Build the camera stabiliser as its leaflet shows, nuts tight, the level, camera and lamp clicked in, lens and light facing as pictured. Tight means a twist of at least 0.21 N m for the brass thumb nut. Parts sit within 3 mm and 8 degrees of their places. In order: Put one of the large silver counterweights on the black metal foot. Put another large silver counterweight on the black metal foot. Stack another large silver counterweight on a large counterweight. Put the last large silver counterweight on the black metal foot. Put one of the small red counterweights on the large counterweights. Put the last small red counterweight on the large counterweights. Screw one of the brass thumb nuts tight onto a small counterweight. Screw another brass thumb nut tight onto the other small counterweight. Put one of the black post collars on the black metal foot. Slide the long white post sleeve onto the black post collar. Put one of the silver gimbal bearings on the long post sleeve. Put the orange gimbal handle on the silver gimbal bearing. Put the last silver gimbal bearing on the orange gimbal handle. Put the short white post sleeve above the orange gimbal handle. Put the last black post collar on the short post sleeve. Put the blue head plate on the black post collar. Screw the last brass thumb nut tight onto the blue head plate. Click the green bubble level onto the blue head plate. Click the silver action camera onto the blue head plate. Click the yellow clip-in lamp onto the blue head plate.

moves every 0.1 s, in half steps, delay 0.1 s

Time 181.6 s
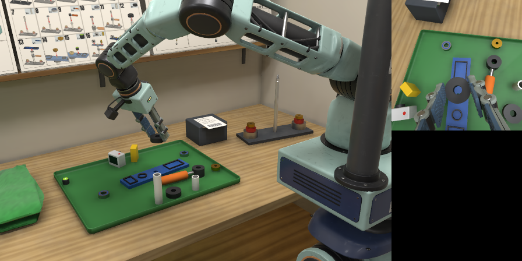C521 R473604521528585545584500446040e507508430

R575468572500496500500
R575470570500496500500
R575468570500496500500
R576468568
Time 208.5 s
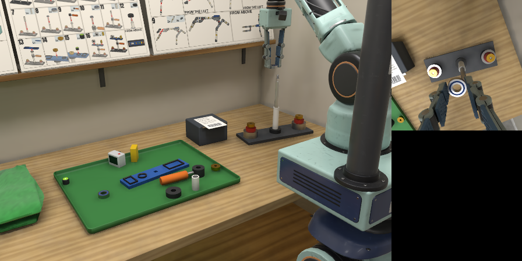C521 R568572598500600500593500536031e559494511

R525512486
R524518488
R514522494
R505524497
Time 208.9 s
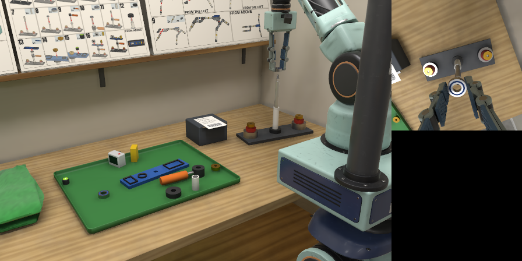C521 R572576596500600500593500536031e560492510

R502522499
R500518500
R500516500
R500516500
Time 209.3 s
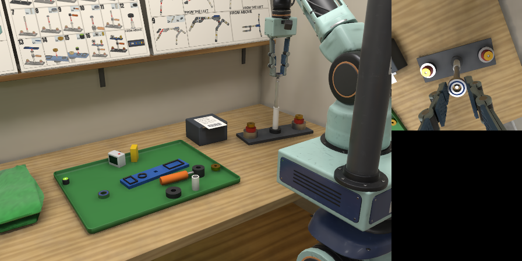C521 R573580596500600500593500536031e559493511

R500514500
R500508500
hold
hold
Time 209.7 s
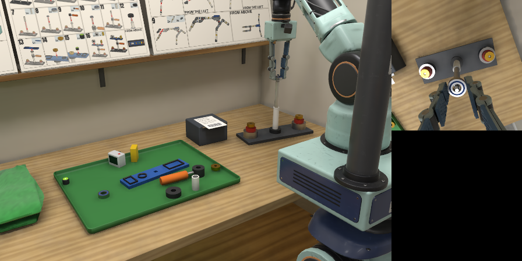C521 R573582596500600500593500536031e559494511

R500518500
R500538500
R500556500
R500564500e488522513
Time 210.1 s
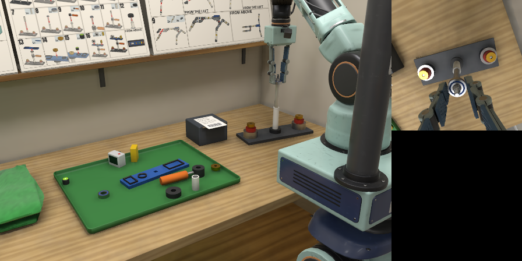C521 R573590596500600500593500536031e559496513

R500568500
R500566500
R500556500
R500546500
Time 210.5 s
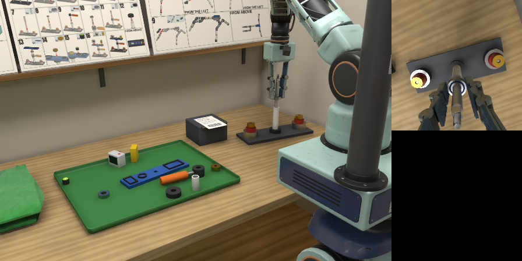C521 R572604596500600499593500536031e557501516

R500532500
R501522498
R500510500
hold
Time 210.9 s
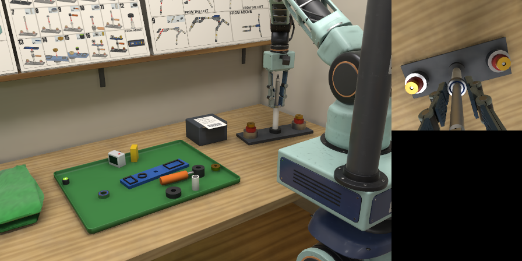C521 R573609596500600500593500536031e557503517

hold
R500500500500500500513
hold
hold
hold
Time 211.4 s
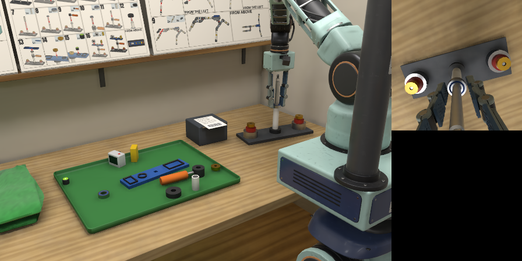C521 R573609596500600500593500536044e557503517

R500488500
R500466500
R500436500
R500410500
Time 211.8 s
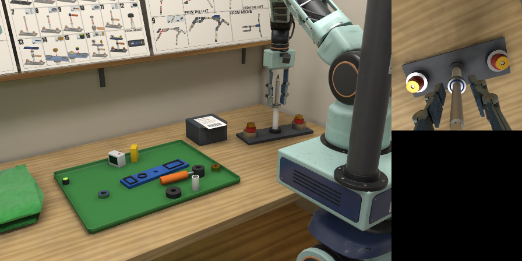C521 R573604596500600500593500536044e557500515

R500394500e505466476
R499394498e504470478
R493406490498506499500e503470476
R485426479500512500500e496470470
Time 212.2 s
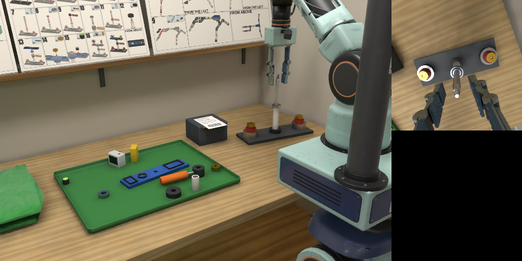C521 R572581596500600500594500535044e558492510

R476454462500518500500
R465482442498526499500
R454508430498532499500
R448530422498536499500
